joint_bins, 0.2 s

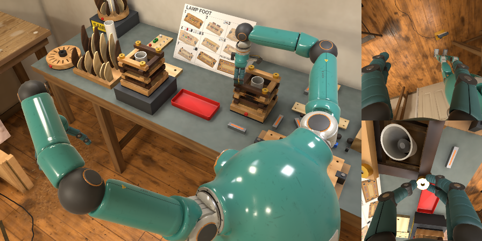R joints 100 75 -79 88 103 -91 -95, 510 -327 186, -1 0 -100, -63 77 0, 16, tips 0 -17 144, 12 16 146, -12 17 146. L joints -6 137 20 77 135 -95 94, 401 457 359, 0 -1 -100, 0 -100 1, 126, tips 0 75 145, 12 -74 147, -12 -74 147. Torso joints 471. Base. Camera -316 449 1112, 60 -34 -73, -53 -84 -5

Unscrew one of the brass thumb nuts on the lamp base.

123 126 137 128 124 123 40 2 128 128 128 128 128 128 128 128 128 128 128 128 128 128 128 128 255 128 128 128 128 128 128 128 128 128 128 128 128 128
